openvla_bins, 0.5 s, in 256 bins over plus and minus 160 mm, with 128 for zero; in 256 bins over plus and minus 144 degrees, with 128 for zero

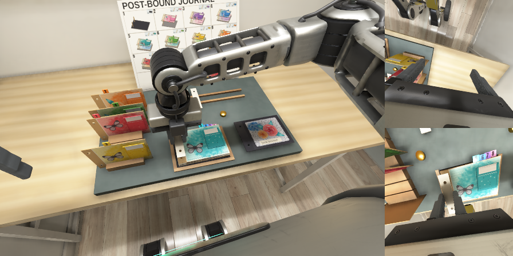R -39 28 461, 0 59 81, 98 -17 12, 21. L -324 79 260, 0 58 81, -96 21 -15, 110. Base. Head -15 54. Camera 1258, 0 -58 -81

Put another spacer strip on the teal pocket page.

127 134 137 128 128 128 0 128 128 128 128 128 128 255 128 128 128 128 128
